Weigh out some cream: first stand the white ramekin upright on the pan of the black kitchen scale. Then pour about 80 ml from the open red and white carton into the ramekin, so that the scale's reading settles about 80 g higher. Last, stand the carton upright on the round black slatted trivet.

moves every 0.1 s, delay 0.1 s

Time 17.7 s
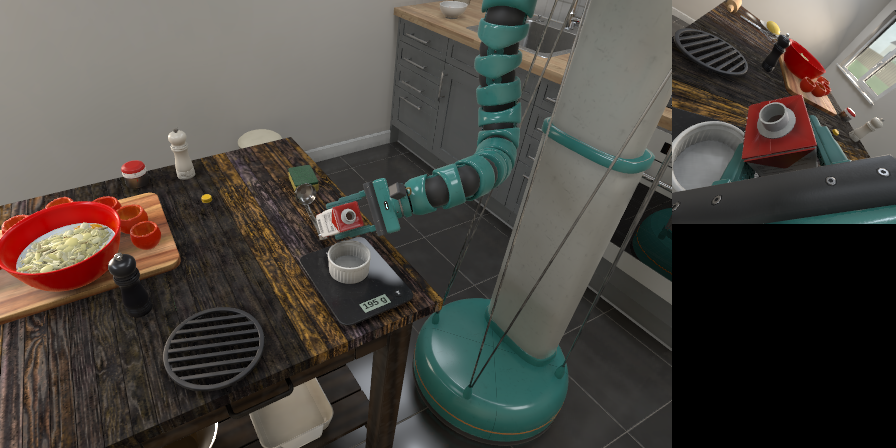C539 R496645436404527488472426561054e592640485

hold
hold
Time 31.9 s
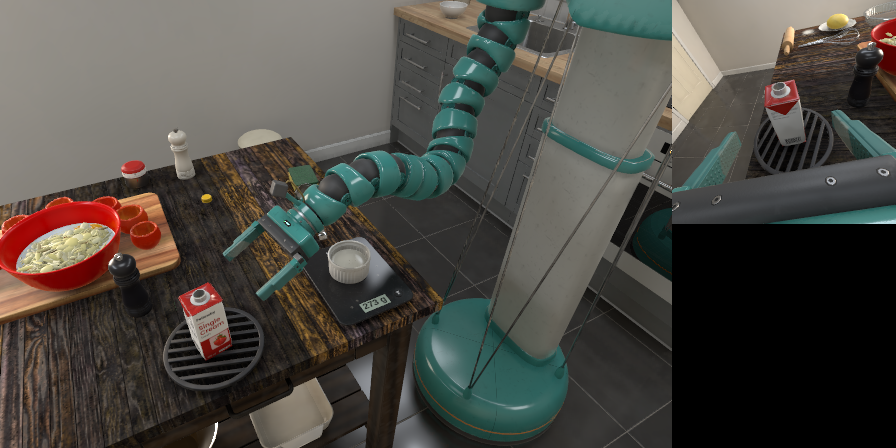C539 R457638390428540444439500579110e545633458

hold
hold
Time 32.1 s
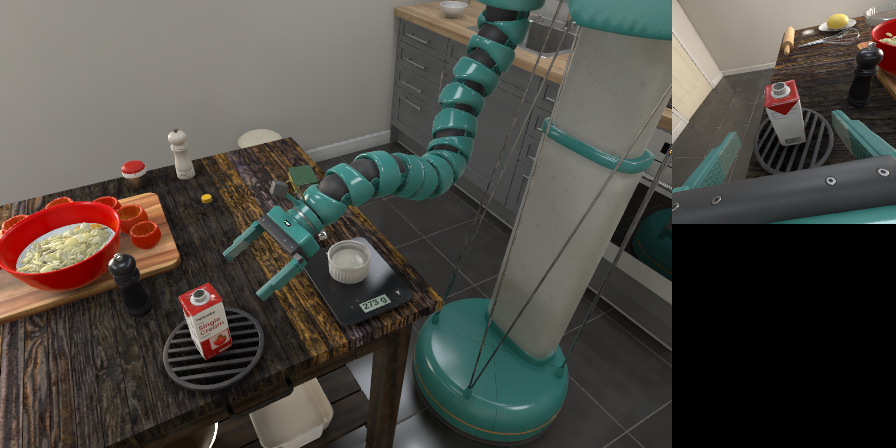C539 R457638390428540444439500579110e545633458

hold
hold
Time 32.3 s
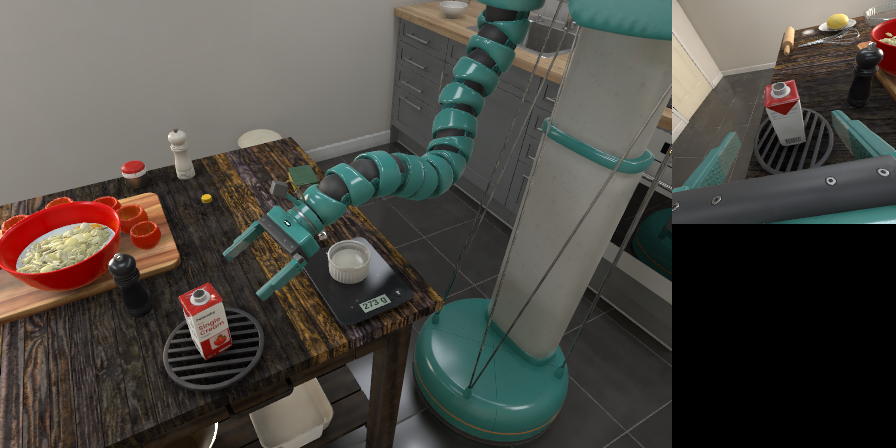C539 R457638390428540444439500579110e545633458

hold
hold
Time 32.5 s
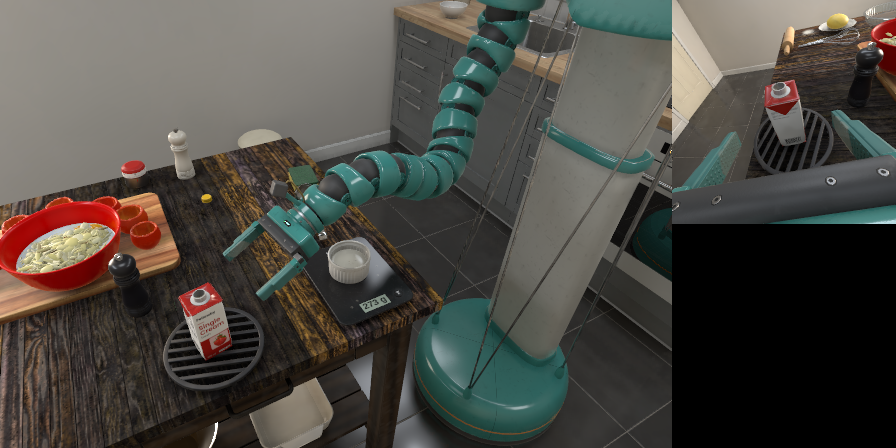C539 R457638390428540444439500579110e545633458

hold
hold
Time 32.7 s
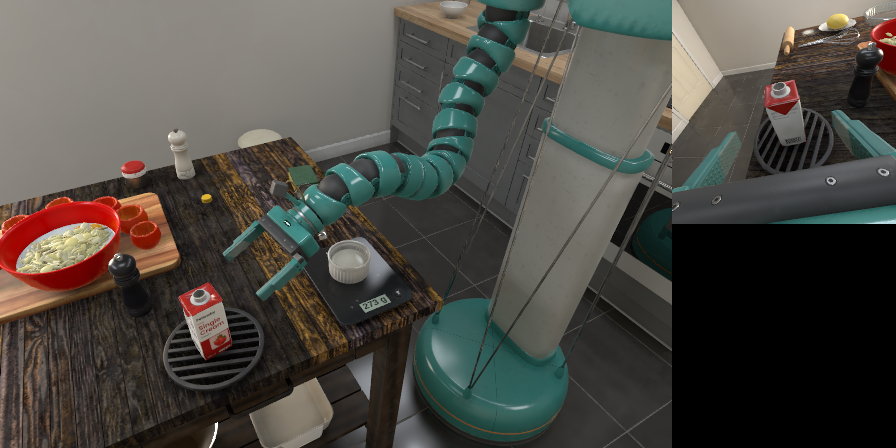C539 R457638390428540444439500579110e545633458

hold
hold
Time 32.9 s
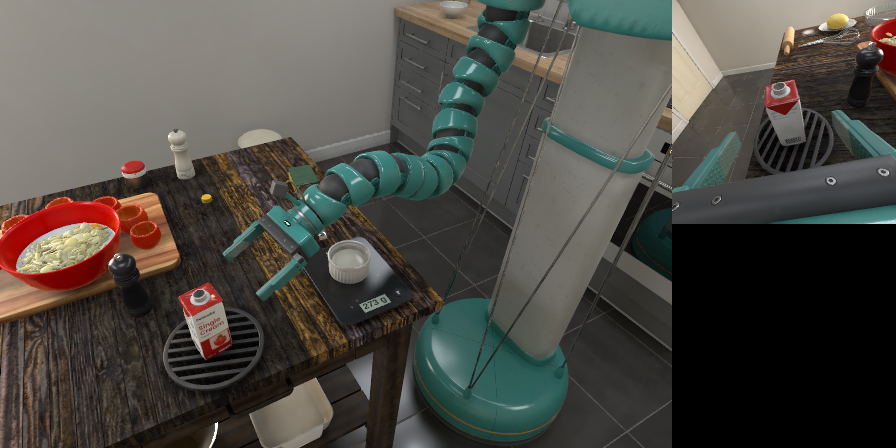C539 R457638390428540444439500579110e545633458

hold
hold
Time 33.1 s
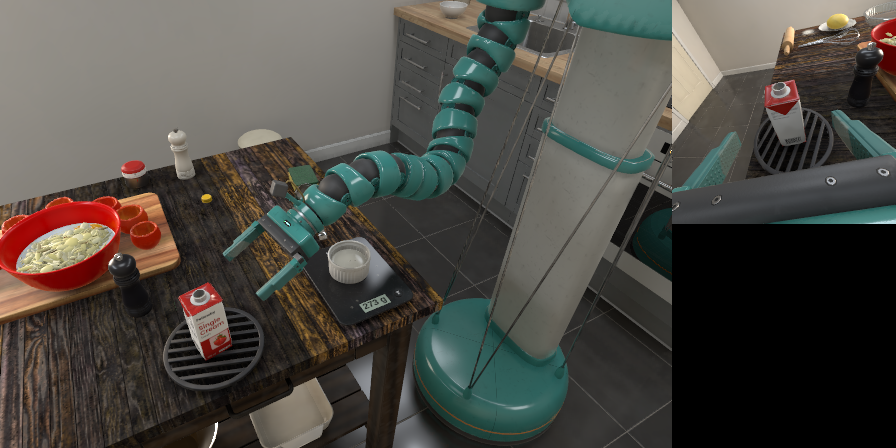C539 R457638390428540444439500579110e545633458

done
